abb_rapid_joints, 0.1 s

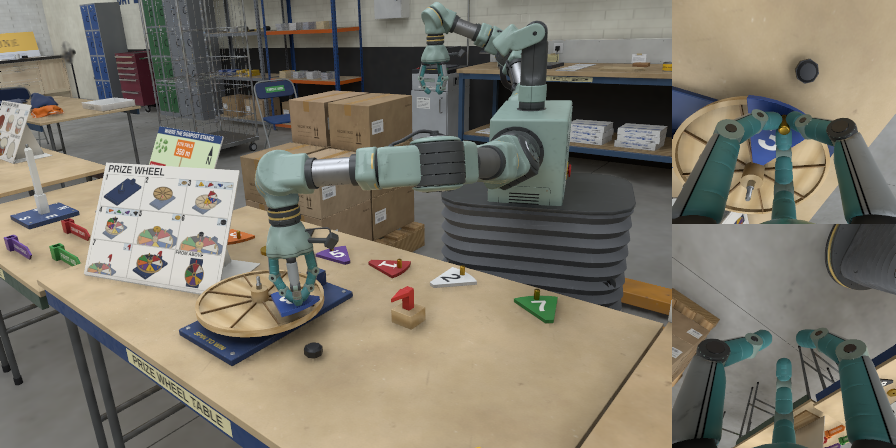R joints 159 61 -134 82 -124 149 52, 383 -487 1130, 0 0 -100, 15 99 0, 30, tips 0 -23 147, 20 12 147, -20 12 147. L joints -31 106 23 76 -112 109 77, 378 638 900, -9 4 -100, -49 87 8, 5, tips 0 11 145, 9 -6 145, -8 -5 144. Torso joints 244. Base. Camera -96 1484 1404, 39 -85 -35, -92 -39 -6
T_ROB_R: MoveAbsJ [159.0,60.6,-134.2,82.1,-124.4,148.9,52.3], vmax, fine, tool0;
T_ROB_R: g_MoveTo 30.3;
T_ROB_R: Set_thumb [0.0,-23.0,146.8];
T_ROB_R: Set_index [20.1,11.6,146.8];
T_ROB_R: Set_middle [-20.2,11.6,146.8];
T_ROB_L: MoveAbsJ [-31.3,106.4,23.3,75.6,-111.9,108.7,77.4], vmax, fine, tool0;
T_ROB_L: g_MoveTo 5.1;
T_ROB_L: Set_thumb [0.0,11.3,145.2];
T_ROB_L: Set_index [9.1,-5.8,144.9];
T_ROB_L: Set_middle [-8.1,-5.0,144.5];
Set_torso [243.8];
Set_base [0.0,0.0,0.0];

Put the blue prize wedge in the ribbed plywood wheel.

T_ROB_R: g_MoveTo 30.5;
T_ROB_R: Set_thumb [0.0,-22.7,146.7];
T_ROB_R: Set_index [20.1,11.1,147.0];
T_ROB_R: Set_middle [-20.1,11.1,147.0];
T_ROB_L: MoveAbsJ [-34.7,107.4,25.6,75.5,-109.5,107.1,84.3], vmax, fine, tool0;
T_ROB_L: g_MoveTo 19.0;
T_ROB_L: Set_thumb [0.0,-10.7,131.2];
T_ROB_L: Set_index [-17.2,11.8,121.9];
T_ROB_L: Set_middle [18.6,10.1,122.5];
Set_base [0.0,0.1,0.0];
